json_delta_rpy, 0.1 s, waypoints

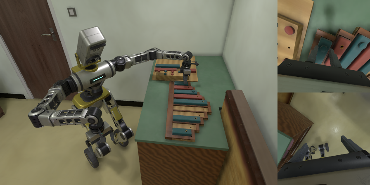R 502 -229 899, 0 0 -100, 0 -100 0, 110. L 377 598 843, 0 0 -100, 75 -66 0, 37. Base. Camera 1097 -426 1652, -64 49 -60, 65 76 -7

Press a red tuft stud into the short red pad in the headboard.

{"right": {"position": {"x": 0.2, "y": 0.7, "z": -0.1}}, "left": {"position": {"x": -28.7, "y": -2.9, "z": 29.4}, "rotation": {"roll": 0.0, "pitch": -0.2, "yaw": -0.2}}}
